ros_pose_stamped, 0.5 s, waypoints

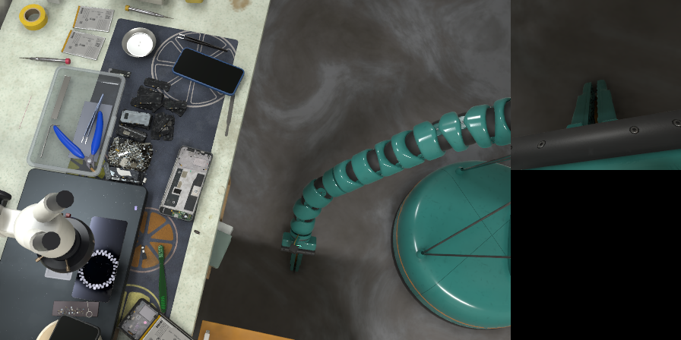R 582 191 22, -4 67 -75, 100 5 0, 6. Camera 670 532 1913, 6 -33 -94, -98 -20 1
pose: {position: {x: 0.5820, y: 0.1906, z: 0.0224}, orientation: {x: -0.643, y: -0.678, z: -0.245, w: 0.259}}
gripper: {position: 0.0064}

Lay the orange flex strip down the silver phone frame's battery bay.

pose: {position: {x: 0.5823, y: 0.1895, z: 0.0161}, orientation: {x: -0.645, y: -0.676, z: -0.245, w: 0.258}}
gripper: {position: 0.0052}
